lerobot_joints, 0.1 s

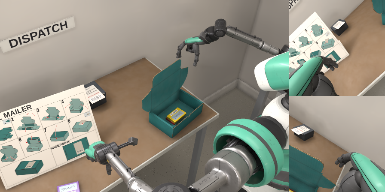R joints 69 46 -53 96 64 -72 40, 578 -152 242, -3 26 -97, 99 11 0, 78, tips 15 0 125, 24 93 126, 6 93 126, -10 40 67, -21 40 59. L joints 27 105 -44 110 98 -30 -1, 425 446 136, 0 -1 -100, -98 19 0, 83, tips 15 2 125, 24 -96 126, 7 -96 125, -10 -40 66, -21 -39 60. Torso joints 327. Base. Camera -189 781 1137, 54 -48 -69, -65 -76 1
{"right_j1.pos": 68.6, "right_j2.pos": 46.1, "right_j3.pos": -53.1, "right_j4.pos": 96.3, "right_j5.pos": 63.8, "right_j6.pos": -72.0, "right_j7.pos": 40.5, "right_grip.pos": 81, "right_thumb_x.pos": 14.8, "right_thumb_y.pos": 0.0, "right_thumb_z.pos": 124.6, "right_index_x.pos": 23.9, "right_index_y.pos": 92.9, "right_index_z.pos": 125.8, "right_middle_x.pos": 6.3, "right_middle_y.pos": 92.9, "right_middle_z.pos": 125.8, "right_ring_x.pos": -10.1, "right_ring_y.pos": 40.5, "right_ring_z.pos": 66.7, "right_little_x.pos": -21.5, "right_little_y.pos": 39.5, "right_little_z.pos": 59.4, "left_j1.pos": 26.6, "left_j2.pos": 104.8, "left_j3.pos": -44.4, "left_j4.pos": 110.4, "left_j5.pos": 97.5, "left_j6.pos": -29.7, "left_j7.pos": -0.9, "left_grip.pos": 86, "left_thumb_x.pos": 15.0, "left_thumb_y.pos": 2.1, "left_thumb_z.pos": 124.6, "left_index_x.pos": 23.6, "left_index_y.pos": -95.9, "left_index_z.pos": 125.6, "left_middle_x.pos": 6.6, "left_middle_y.pos": -95.7, "left_middle_z.pos": 125.1, "left_ring_x.pos": -10.0, "left_ring_y.pos": -40.0, "left_ring_z.pos": 66.3, "left_little_x.pos": -21.1, "left_little_y.pos": -38.9, "left_little_z.pos": 59.6, "t1.pos": 326.8, "forward.pos": 0.0, "left.pos": 0.0, "turn_left.pos": 0.0}

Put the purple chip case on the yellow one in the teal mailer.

{"right_j1.pos": 68.6, "right_j2.pos": 46.0, "right_j3.pos": -53.1, "right_j4.pos": 96.1, "right_j5.pos": 63.7, "right_j6.pos": -72.0, "right_j7.pos": 40.4, "right_grip.pos": 81, "right_thumb_x.pos": 14.9, "right_thumb_y.pos": 0.7, "right_thumb_z.pos": 124.6, "right_index_x.pos": 23.9, "right_index_y.pos": 93.1, "right_index_z.pos": 125.8, "right_middle_x.pos": 6.3, "right_middle_y.pos": 93.1, "right_middle_z.pos": 125.8, "right_ring_x.pos": -10.2, "right_ring_y.pos": 40.5, "right_ring_z.pos": 66.5, "right_little_x.pos": -20.9, "right_little_y.pos": 39.6, "right_little_z.pos": 58.9, "left_j1.pos": 31.6, "left_j2.pos": 97.9, "left_j3.pos": -47.6, "left_j4.pos": 93.4, "left_j5.pos": 115.4, "left_j6.pos": -37.2, "left_j7.pos": -30.5, "left_grip.pos": 87, "left_thumb_x.pos": 15.0, "left_thumb_y.pos": 1.8, "left_thumb_z.pos": 124.5, "left_index_x.pos": 23.6, "left_index_y.pos": -96.1, "left_index_z.pos": 125.6, "left_middle_x.pos": 6.5, "left_middle_y.pos": -95.4, "left_middle_z.pos": 125.1, "left_ring_x.pos": -10.0, "left_ring_y.pos": -39.9, "left_ring_z.pos": 66.3, "left_little_x.pos": -21.2, "left_little_y.pos": -38.8, "left_little_z.pos": 59.1, "t1.pos": 326.7, "forward.pos": -0.2, "left.pos": 0.1, "turn_left.pos": 0.0}
